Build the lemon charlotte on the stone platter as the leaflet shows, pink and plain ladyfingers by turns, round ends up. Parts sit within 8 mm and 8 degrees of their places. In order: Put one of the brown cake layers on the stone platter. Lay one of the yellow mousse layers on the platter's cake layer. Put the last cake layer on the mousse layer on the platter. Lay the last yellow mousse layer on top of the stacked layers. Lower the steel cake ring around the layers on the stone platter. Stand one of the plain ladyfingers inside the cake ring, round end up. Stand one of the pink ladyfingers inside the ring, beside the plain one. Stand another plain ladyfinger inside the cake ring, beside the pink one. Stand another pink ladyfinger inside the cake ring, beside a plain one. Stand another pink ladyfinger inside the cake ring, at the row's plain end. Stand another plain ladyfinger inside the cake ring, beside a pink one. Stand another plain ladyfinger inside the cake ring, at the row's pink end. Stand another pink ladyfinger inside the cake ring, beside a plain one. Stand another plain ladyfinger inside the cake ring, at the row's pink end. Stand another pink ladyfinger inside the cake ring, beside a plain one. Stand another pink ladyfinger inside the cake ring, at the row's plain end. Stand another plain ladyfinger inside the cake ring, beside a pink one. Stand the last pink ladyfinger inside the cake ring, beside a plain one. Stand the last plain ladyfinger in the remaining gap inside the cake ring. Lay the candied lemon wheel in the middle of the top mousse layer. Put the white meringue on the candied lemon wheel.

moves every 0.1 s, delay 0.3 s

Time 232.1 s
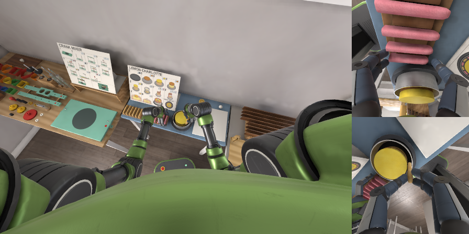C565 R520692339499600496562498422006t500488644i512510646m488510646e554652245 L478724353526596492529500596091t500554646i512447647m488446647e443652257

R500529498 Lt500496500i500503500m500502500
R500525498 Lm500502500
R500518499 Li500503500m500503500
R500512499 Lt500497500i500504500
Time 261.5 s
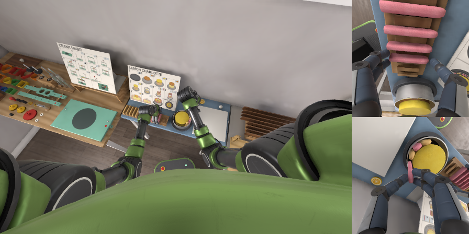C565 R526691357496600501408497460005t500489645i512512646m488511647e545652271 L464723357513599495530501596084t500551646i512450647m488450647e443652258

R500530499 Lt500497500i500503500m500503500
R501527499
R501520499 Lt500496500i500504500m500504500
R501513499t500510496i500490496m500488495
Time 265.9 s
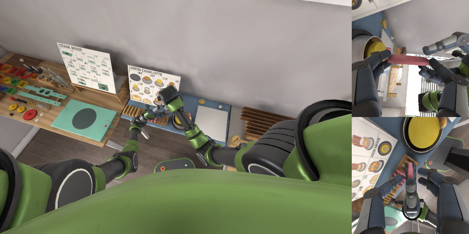C565 R483675354501600500540500408030t500476645i512523646m488523647e538650274 L481684354594502534502400500079t500548645i512452646m488452646e438650264

R501500499t500504500i500496500m500495500
Rt500504500i500496500m500495500
Rt500504500i500496500m500495500
Rt500504500i500496500m500495500
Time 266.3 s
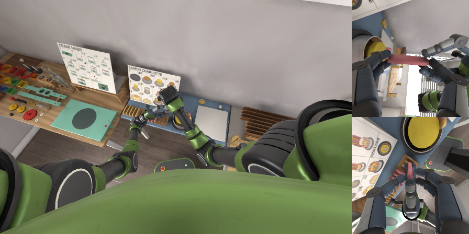C565 R483675354501600500540500408019t500481645i512518646m488517646e538650274 L481684354594502534502400500079t500548645i512452646m488452646e438650264

Rt500504500i500496500m500495500
Rt500504500i500496500m500499500
Rt500499500i500496500
Ri500498500m500501499
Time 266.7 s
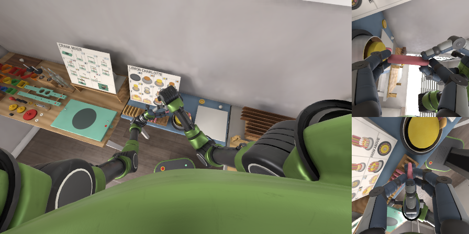C565 R483675354501600500540500408011t500485645i512514646m488512647e538651274 L481684354594502534502400500079t500548645i512452646m488452646e438650264

Rt500505498i500498499m500494498
Rt500511496i500495498m500491497
Ri500494497
Rt500509497i500493497m500492497 Lt500499500m500501500
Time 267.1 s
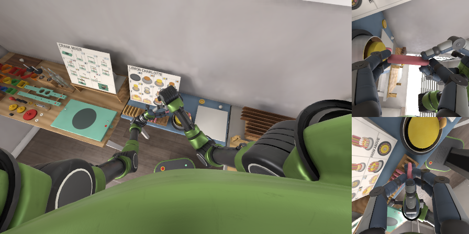C565 R483675354501600500540500408010t500485645i512511647m488512647e538651274 L481684354594502534502400500079t500548645i512452646m488452646e438650264

L500499499i500501500
Rm500491497 L498499498t500501500i500499500m500499500
R501499499 L491500497500499501500t500502500i500497500m500498500
R503499499t500509496 L481502495499497503500t500504500i500496500m500496500
R509500498500501500500i500493497 L466508498494492512500t500505500i500495500m500495500
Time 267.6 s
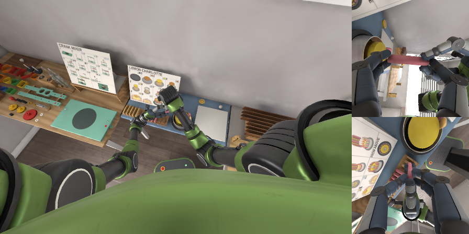C565 R483675354501600500540500408006t500488645i512511646m488511647e538651274 L481684354594502534502400500080t500548645i512452646m488451646e438650264

R518502495500503500500m500491496 L454516502489485522500t500512500i500489500m500488500
R531506486500506500500t500509496 L443524509481478533500t500515500i500485500m500486500
R543509476500510500500m500490496 L437531515475473541500
R552513467500513500500t500510496i500492497 L432535519469469544500t500507500
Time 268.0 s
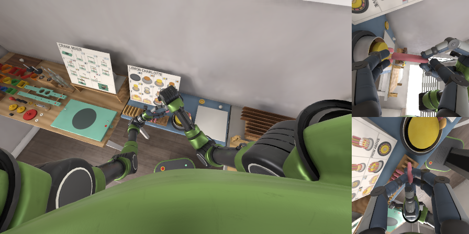C565 R484675354500600500539500408006t500488645i512511646m488510647e539651273 L477685353593506537506400502087t500552645i512449646m488448646e438651262

R557515462500515500500 L430536522464467543500
R556518462499515500500 L429537524461466541500
R551520464499514499500t500511496m500490496 L428537526458466537500
R538520473499510499500 L429536527456466534500
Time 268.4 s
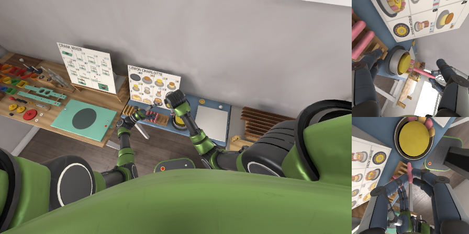C565 R495677349500600500532500405006t500488645i512511646m488510647e546652265 L459695358572548550539412529115t500566645i512435647m488435647e440653249

R524517482500506499500t500511495m500489495 L431535528455467529500
R512512491 L441529525461471523500
L454521520469477517500
R503503498500501500500 L471512512480485511500
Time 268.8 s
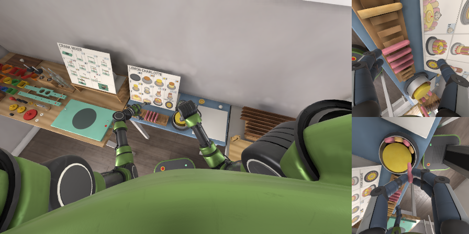C565 R510683338500600499517499401006t500488645i512511646m488510647e555652250 L436709365528589536549455574116t500567645i512434647m488434647e438652251

R501500498
L495501501495497503500
hold
hold
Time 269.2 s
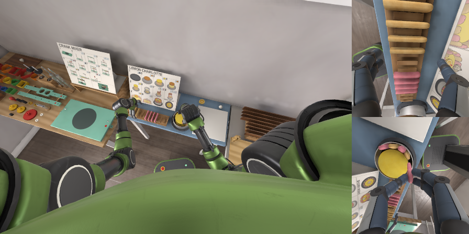C565 R514686336501600499515499401005t500488645i512511646m488510647e557652246 L420717371503600505532495595116t500567645i512434647m488434647e435649268

hold
hold
hold
R501501499499498500500 L501503499t500496500i500504500m500504500
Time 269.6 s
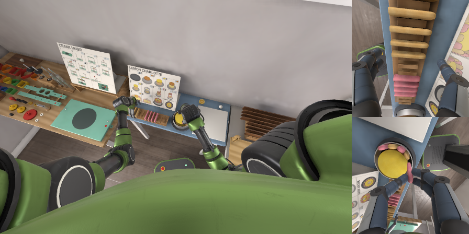C565 R514686336500600499514499401005t500488644i512511646m488510647e557652246 L418717371500600500529500596116t500567645i512434647m488434647e434648271

R501503499498497500500 L501507498t500488500i500512500m500512500
R501508499497495500500 L501513498t500488500i500512500m500512500
R501513500496494500500 L501516499t500488500i500512500m500512500
R500519500 L500516499t500499500i500501500m500501500
